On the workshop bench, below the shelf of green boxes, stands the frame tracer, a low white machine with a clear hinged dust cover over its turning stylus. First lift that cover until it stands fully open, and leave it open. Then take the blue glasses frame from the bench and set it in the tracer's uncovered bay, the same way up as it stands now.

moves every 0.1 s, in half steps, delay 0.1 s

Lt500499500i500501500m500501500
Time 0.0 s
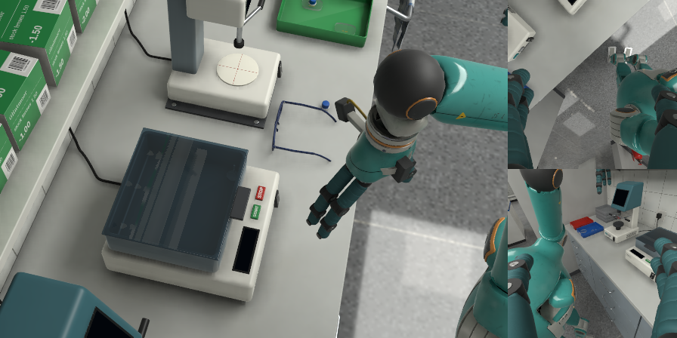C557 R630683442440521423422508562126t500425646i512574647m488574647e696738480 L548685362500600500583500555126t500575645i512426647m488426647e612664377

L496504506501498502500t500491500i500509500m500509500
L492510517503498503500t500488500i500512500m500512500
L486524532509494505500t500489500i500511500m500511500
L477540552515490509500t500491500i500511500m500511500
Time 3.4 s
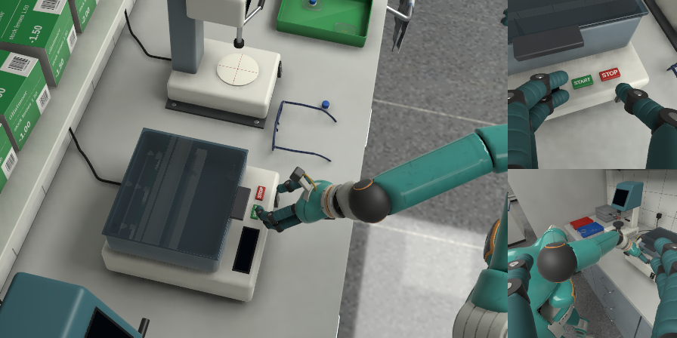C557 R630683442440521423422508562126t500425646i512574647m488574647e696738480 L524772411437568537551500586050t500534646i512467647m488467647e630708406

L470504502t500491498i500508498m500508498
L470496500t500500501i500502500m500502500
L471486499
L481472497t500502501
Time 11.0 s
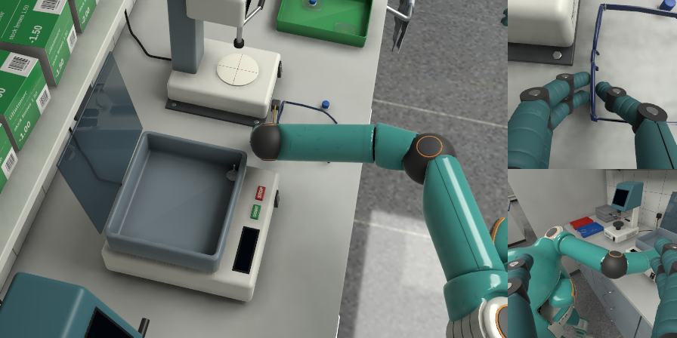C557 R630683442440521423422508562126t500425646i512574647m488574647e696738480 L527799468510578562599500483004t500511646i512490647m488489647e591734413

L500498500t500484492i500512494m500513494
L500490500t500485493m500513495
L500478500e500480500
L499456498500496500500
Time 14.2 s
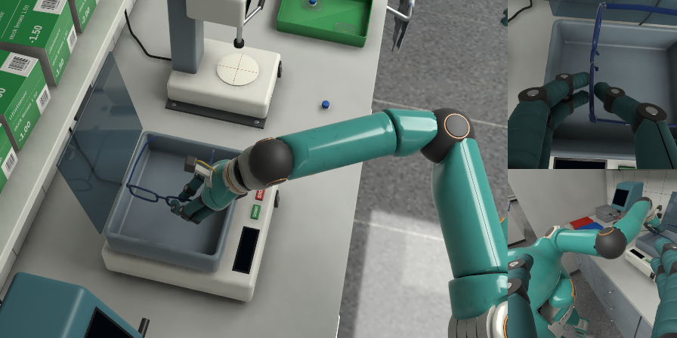C557 R630683442440521423422508562126t500425646i512574647m488574647e696738480 L482756398438578512518499598002t500510645i512490646m488490647e591713410

hold
L500512500498498501500
L500528500
L500544500500498500500
L500554500500498500500
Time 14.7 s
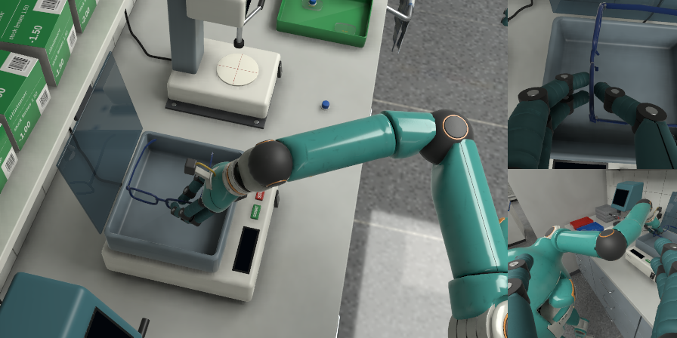C557 R630683442440521423422508562126t500425646i512574647m488574647e696738480 L482759398438578511517500598002t500510645i512490646m488490647e591715411

L500556500
L502548499
L502540499
L501532502e501512502
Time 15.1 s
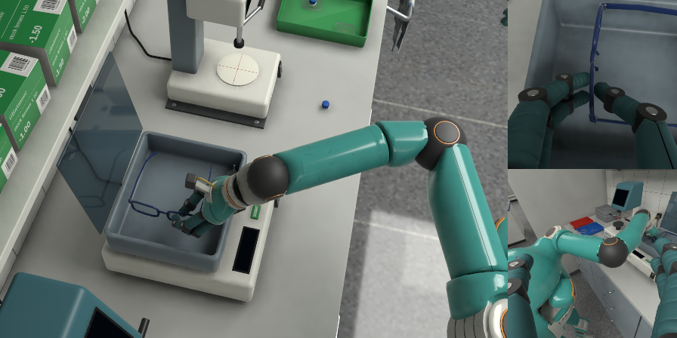C557 R630683442440521423422508562126t500425646i512574647m488574647e696738480 L482770398438578510516500599002t500510645i512490646m488490647e591722412

L500522500
L500512500
hold
hold
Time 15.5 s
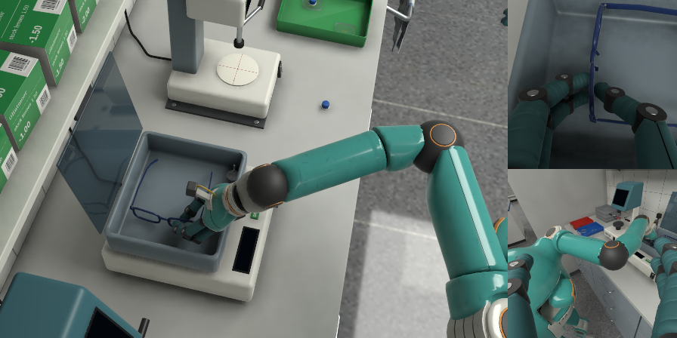C557 R630683442440521423422508562126t500425646i512574647m488574647e696738480 L482775398438578510516500599002t500510645i512490646m488490647e591724412

hold
Lt500492497i500506498m500507497
L500498500t500500501i500501500m500501500
L500496500t500501500i500498500m500498500
L502494499i500500499m500499500
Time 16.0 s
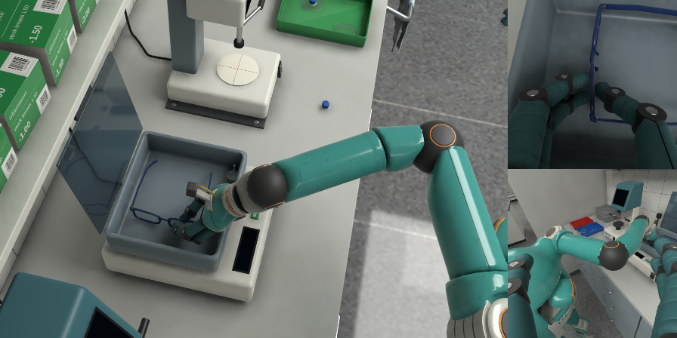C557 R630683442440521423422508562126t500425646i512574647m488574647e696738480 L482776398438578510516500599003t500510646i512490647m488490647e591724412

L503488501t500500499i500499500m500499500
L504478500t500502499i500498500m500498500
L514456498t500512500i500488500m500489500
L524434496t500521499i500480499m500481499
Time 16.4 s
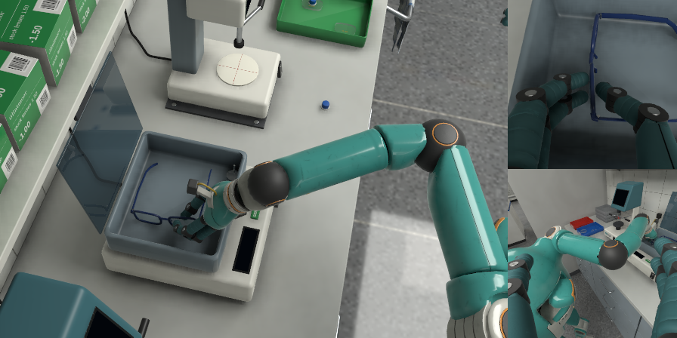C557 R630683442440521423422508562126t500425646i512574647m488574647e696738480 L483772398438578510516500599007t500512646i512488647m488488647e592723412

L539422494t500518500i500483500m500483500
L551420491t500510500e548454494
L561422491e558454492
L570426489e564462492
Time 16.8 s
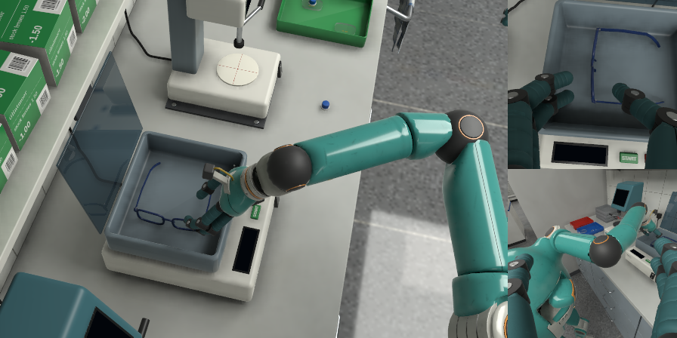C557 R630683442440521423422508562126t500425646i512574647m488574647e696738480 L491756397438577510517500599043t500531645i512471647m488471647e600714412

L575436487e568474490
L573442488e567480488
L555458491e550486489
L534480494e531494495
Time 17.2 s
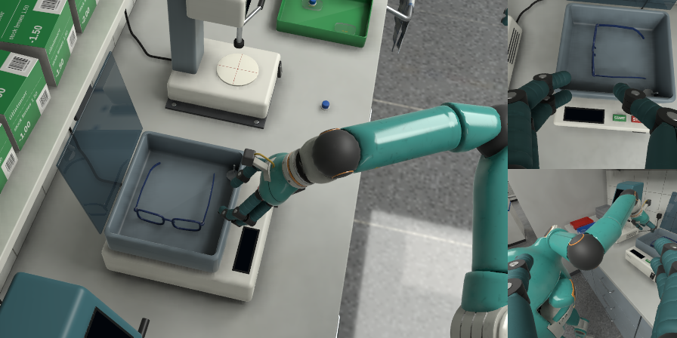C557 R630683442440521423422508562126t500425646i512574647m488574647e696738480 L505742395437577510517500599045t500532646i512469647m488469647e615708409

L514490498
hold
L500498500
hold
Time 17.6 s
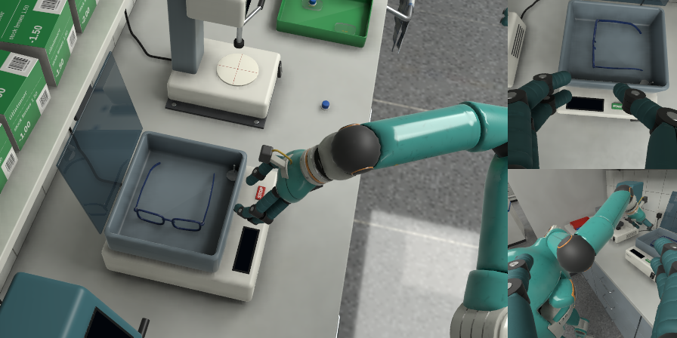C557 R630683442440521423422508562126t500425646i512574647m488574647e696738480 L512738394438578510516500599045t500532646i512469647m488469647e619707409

hold
hold
hold
L498500501
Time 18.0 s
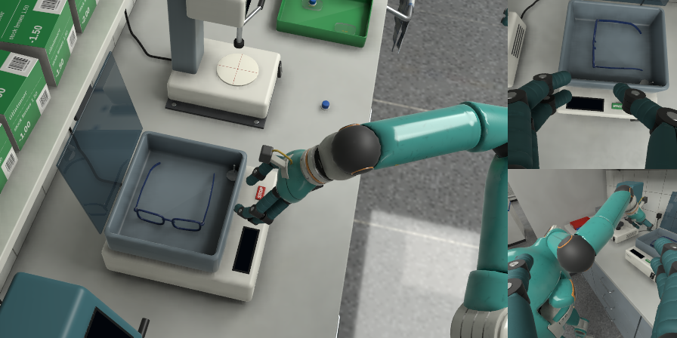C557 R630683442440521423422508562126t500425646i512574647m488574647e696738480 L512738394438578510516500599045t500532646i512469647m488469647e619707409

hold
hold
hold
hold
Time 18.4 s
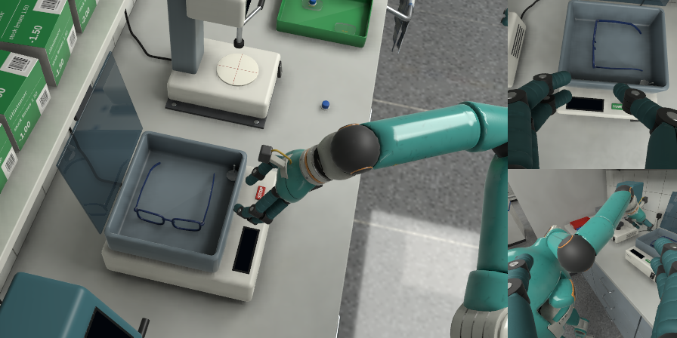C557 R630683442440521423422508562126t500425646i512574647m488574647e696738480 L512738394438578510516500599045t500532646i512469647m488469647e619707409

done
